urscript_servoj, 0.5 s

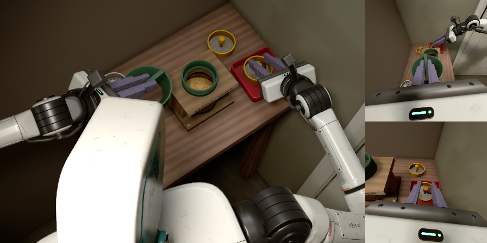R joints -24 46 25 118 -130 49 3, 485 -456 890, 80 3 -60, 4 -100 0, 33. L joints 94 26 -91 114 -114 38 34, 444 -141 1058, 30 -77 -56, -93 -37 0, 11. Torso joints 365. Base. Camera -73 -21 2045, 37 -15 -92, -36 -93 0
servoj([-0.4168, 0.8064, 0.4389, 2.0536, -2.2756, 0.8617, 0.0458]) # right
rq_move(188) # right
servoj([1.6364, 0.4459, -1.5914, 1.9930, -1.9916, 0.6682, 0.5931]) # left
rq_move(233) # left
set_torso([0.365])
set_base([0.000, 0.000, 0.0000])

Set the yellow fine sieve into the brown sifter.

servoj([0.0296, 1.0078, 0.0328, 1.7533, -1.9404, 0.8663, -0.2344]) # right
servoj([1.6358, 0.4466, -1.5914, 1.9945, -1.9936, 0.6682, 0.5947]) # left
rq_move(255) # left
set_base([0.000, 0.000, -0.0004])
